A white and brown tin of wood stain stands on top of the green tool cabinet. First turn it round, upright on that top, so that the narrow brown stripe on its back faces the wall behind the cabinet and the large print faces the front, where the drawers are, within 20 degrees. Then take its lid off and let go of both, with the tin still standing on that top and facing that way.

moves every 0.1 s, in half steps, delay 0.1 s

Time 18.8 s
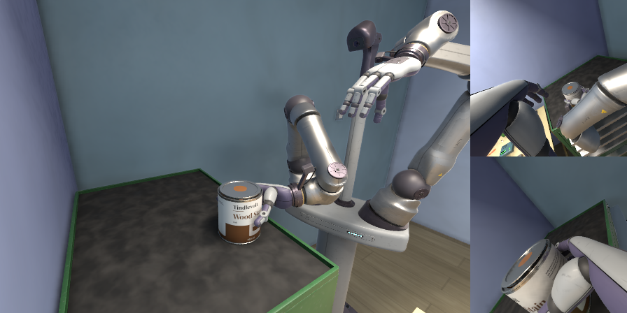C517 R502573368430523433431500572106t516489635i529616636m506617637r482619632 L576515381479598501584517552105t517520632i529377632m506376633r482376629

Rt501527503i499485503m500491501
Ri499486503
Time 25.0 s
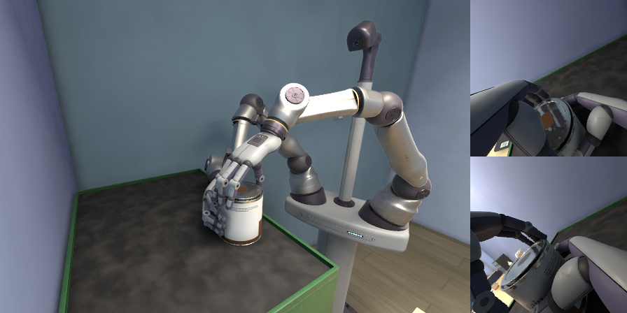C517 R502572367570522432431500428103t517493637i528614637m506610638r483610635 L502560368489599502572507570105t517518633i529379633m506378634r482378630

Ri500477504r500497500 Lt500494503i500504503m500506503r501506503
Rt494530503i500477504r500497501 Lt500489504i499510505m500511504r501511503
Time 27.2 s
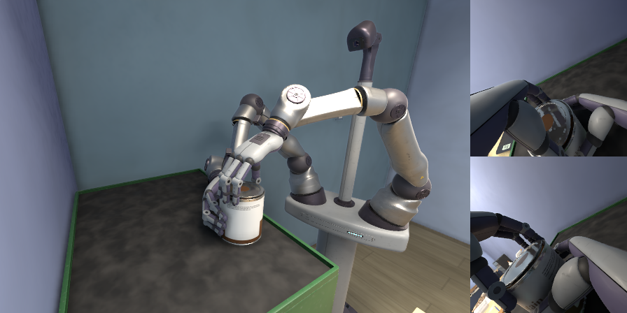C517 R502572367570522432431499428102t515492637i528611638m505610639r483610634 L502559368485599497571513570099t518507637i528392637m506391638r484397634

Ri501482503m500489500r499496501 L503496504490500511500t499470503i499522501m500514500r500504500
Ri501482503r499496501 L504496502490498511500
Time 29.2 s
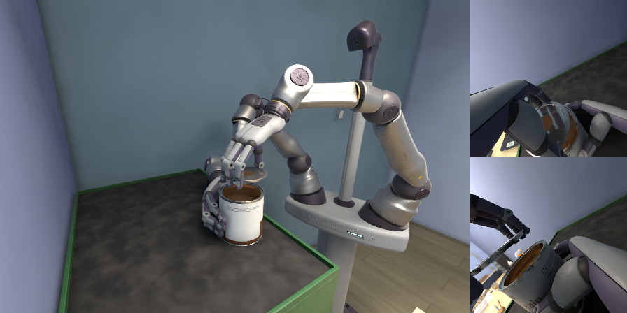C517 R502573367570522433431501428102t516493637i528611638m505610639r483610635 L504549370489599501571507570096t517506637i528394637m506392638r484397634

R503504499 L515500454t501472503i499520501r500504500
R502500501t500499500i500501500m500502500r500502500 L522500430504500497500i499520501r499504500
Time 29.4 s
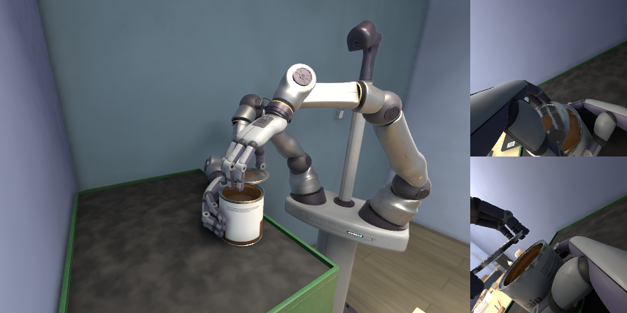C517 R502573367570522433431500428106t516490636i528613637m505611638r483611635 L505549366490599502572506569096t517506637i528394638m505392638r484397634

R498498504m500502500r500502500 L527500417504500497500i499519501r499504500
R491496509t500498500i500502500m500503500r500504499 L528502411504500497500i499519501r499504500
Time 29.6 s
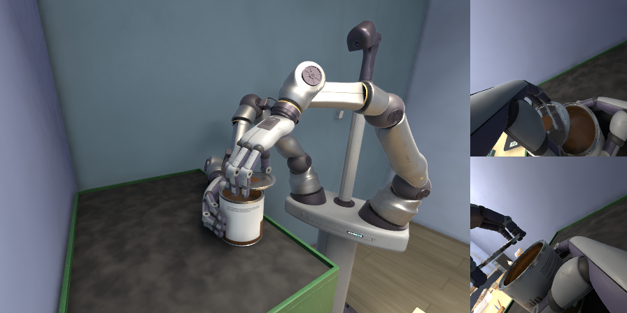C517 R502573367570523433431500428106t516489636i528615637m506612638r483612635 L507549358490599503572505569096t517506637i528394638m506393638r484397634

R480496521t500492495i501508496m500509496r499510496 L527512417502500496500i499519501r499504500
R468496531t500486493i501513492m500514492r499510494 L524528427502500496500i499519501r499504500
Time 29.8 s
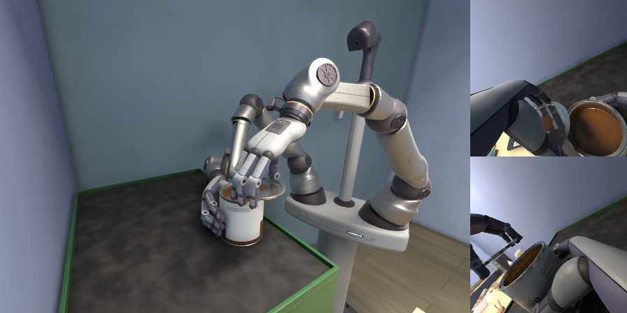C517 R501573369570523433431500428106t516488636i529616637m506614638r482615634 L511550349491600504572503569096t517506637i528394638m506393638r484398634

R460492538t500485492i501512492m500510493r499511493 L517548446t500472503i499519501r499504500
R454488542t505490495i501510493m500509494r499508495 L511570461i500519501r499505501
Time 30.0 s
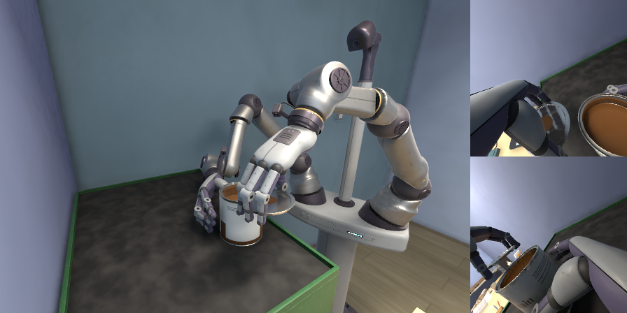C517 R497572372570523433431500428106t516479631i530625632m505624633r482622630 L513553341492600505572502569096t517506637i528394638m505393638r484398634

R450480549t501495497i500503497r499507496 L506582480i500519501r499505501
R446472553t502499498m500504498 L502588492i500519501r499504500
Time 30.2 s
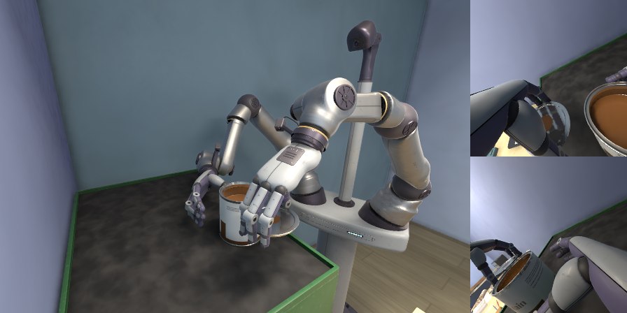C517 R492571377570523433431500428106t519472629i530631628m505628630r481628626 L514562338493600505572502569096t517507637i527395638m506393638r484398634

R450472549t497500498 L500582500500500500500i500519501r499503500
R457474541 L500576500i500519501r499503500
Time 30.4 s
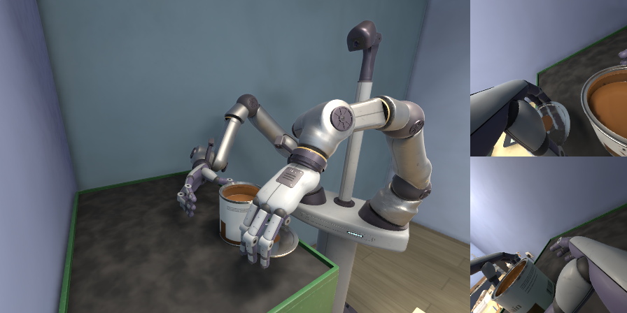C517 R486567383570523433431500428106t519472627i530630628m506630628r481630625 L514571337493600505572502569096t517507637i527395638m506393638r484398634

R470482527 L500556500i500519501r499504500
R484492514 L500538500i500519501r499504500
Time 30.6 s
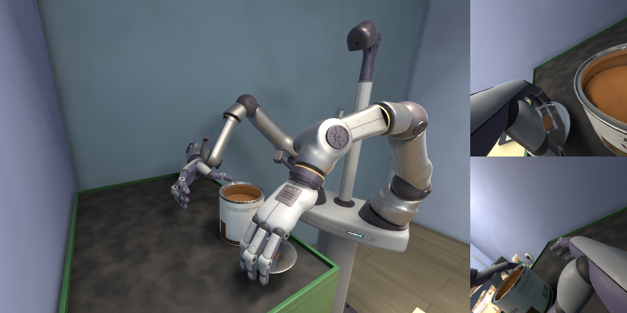C517 R482565387570523433431500428106t517473626i530630628m505631628r481631625 L514579337493600505572502569096t517507637i527395638m506393638r484398634

R495496504 L500526500i500519501r499504500
L498516499i500519501r499504501
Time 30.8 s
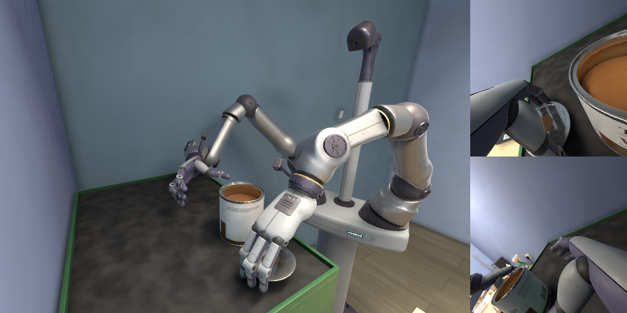C517 R481564388570523433431500428106t516473626i530630628m506631628r481631625 L514583337493600505572502570096t517507637i527395638m505393638r484398634

R500500500 L500508500i500519501r499505501
L500504500i500519501r499504500
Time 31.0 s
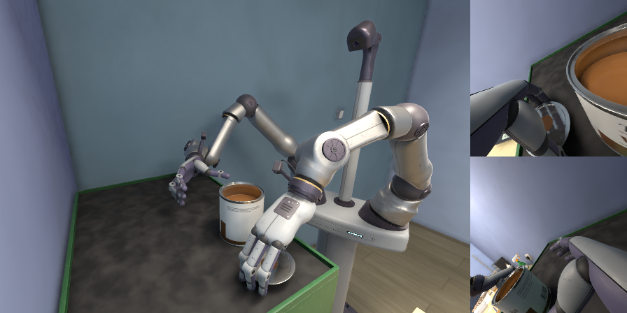C517 R481564388570523433431500428106t516473626i530630628m506631628r481631625 L514584337493600505572502569096t517507637i527395638m505393638r484398634

Lt499472503i500519501r499503500
Li500519501r499503500
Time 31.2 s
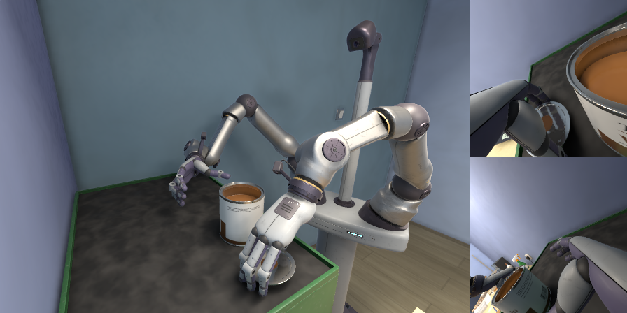C517 R481564388570522433431500428106t516473626i530630628m506631628r481631625 L514584337493600505572502570096t517507637i527395638m505393638r484398634

Li500519501r499504500
Li500519501r499504500
Lt499474503i500518501m500511500r499504500
Lt500488502i500508501m500505500r500502500
Lt500500499i500499500m500499500r500499500
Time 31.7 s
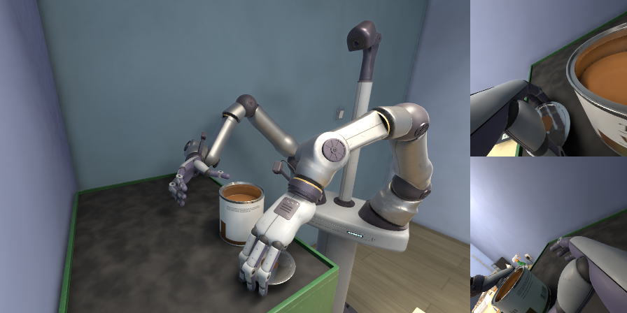C517 R481564388570522433431500428106t516473626i530630628m505631628r481631625 L514584337493600505572502570096t517507637i527395638m506393638r484398634

Lt500501499
Lt500501499i500498500m500498500r500498500
